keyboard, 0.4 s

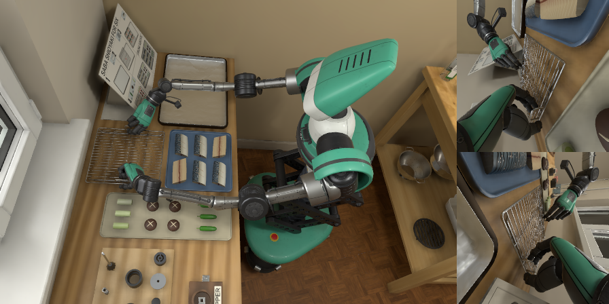R -253 1158 834, -71 70 -1, 1 0 -100, 24, tips 15 28 125, 23 66 125, 6 66 125, -10 40 66, -21 39 59. L -249 1159 585, -70 71 -1, 2 0 -100, 24, tips 15 -28 125, 23 -66 125, 6 -66 125, -10 -40 66, -21 -39 59. Base. Camera 1191, 10 84 54, 99 -12 0

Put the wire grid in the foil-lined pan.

R> x19 thumb 0 7 0 index 0 -8 0 middle 0 -8 0 L> x19 thumb 0 -7 0 index 0 8 0 middle 0 8 0
